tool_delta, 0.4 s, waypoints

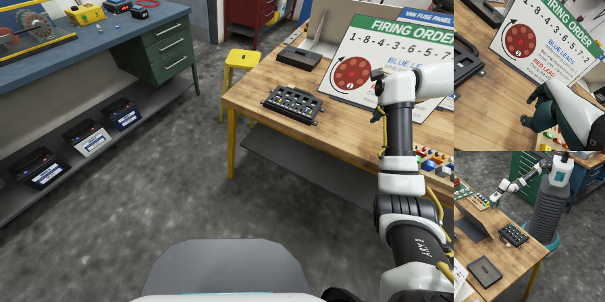R 513 423 457, 1 100 2, 58 -2 82, 15, tips 15 26 124, 15 68 126, 6 44 74, -10 40 66, -21 39 59. Base. Camera 531, 0 81 59, 100 0 0

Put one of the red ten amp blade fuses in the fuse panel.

R338526515502500501499t500500500i500500500m500500500r500500500l500500500 B500500500
